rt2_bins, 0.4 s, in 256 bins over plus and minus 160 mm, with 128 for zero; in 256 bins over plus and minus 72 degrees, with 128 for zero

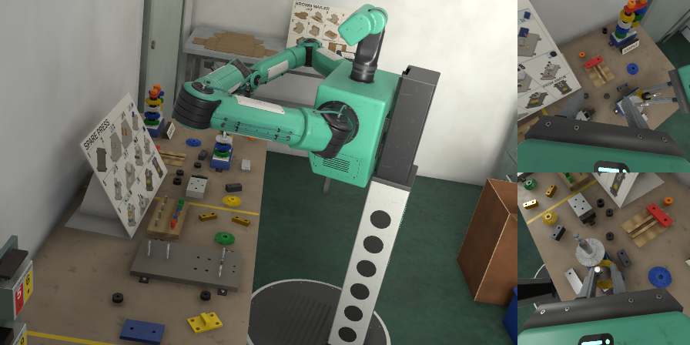R 492 -63 915, 7 58 -81, 99 -12 0, 25. L 513 100 1033, 52 -23 -82, -41 -91 0, 73. Base. Camera -196 1773 1771, 25 -85 -46, -92 -35 15

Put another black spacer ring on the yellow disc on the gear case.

0 128 128 128 128 128 128 115 128 128 128 128 128 128 87 128 128 128
